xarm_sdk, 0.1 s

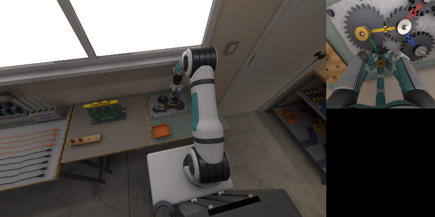R 650 -69 50, 0 0 -100, 95 31 0, 20, tips 0 -18 147, 17 -6 146, 10 15 146, -11 14 147, -18 -4 146. Base. Head -12 56. Camera 13 171 854, 54 -12 -83, -21 -98 0
arm.set_servo_cartesian([650.4, -68.5, 49.8, 180.0, 0.2, 107.8])
arm.set_gripper_position(107)
arm.move_thumb(0.0, -18.3, 147.2)
arm.move_index(17.2, -5.7, 146.2)
arm.move_middle(10.0, 14.6, 146.0)
arm.move_ring(-10.6, 14.2, 146.6)
arm.move_little(-17.6, -4.2, 146.3)
base.move(0.0, 0.0, 0.0)
head.move(-11.9, 56.0)

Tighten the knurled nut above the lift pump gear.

arm.set_servo_cartesian([649.8, -67.9, 49.8, 180.0, 0.0, 82.0])
arm.set_gripper_position(26)
arm.move_thumb(0.0, -2.9, 139.1)
arm.move_index(-0.4, 0.9, 136.0)
arm.move_middle(-0.2, -0.6, 135.4)
arm.move_ring(1.2, -1.2, 135.3)
arm.move_little(0.9, -2.6, 135.7)
base.move(-0.1, 0.1, 0.0)
head.move(-12.1, 56.1)
